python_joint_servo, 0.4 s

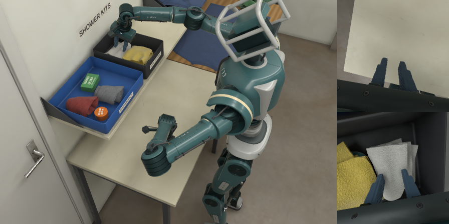R joints 103 -1 -95 31 -86 85 -59, 668 -59 1186, 26 2 -97, 97 1 26, 36. L joints 89 63 -123 134 -124 65 -96, 313 241 929, 13 1 -99, 8 -100 0, 24. Torso joints 501. Base. Camera -107 1062 2255, 28 -59 -76, -91 -41 -1
right.servo_j([1.790, -0.020, -1.663, 0.534, -1.499, 1.480, -1.024])
right.gripper.move(0.036)
left.servo_j([1.554, 1.105, -2.153, 2.340, -2.160, 1.142, -1.671])
left.gripper.move(0.024)
torso.move(0.501)
base.move(0.000, 0.000, 0.000)

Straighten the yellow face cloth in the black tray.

right.servo_j([1.777, 0.007, -1.669, 0.588, -1.505, 1.463, -0.996])
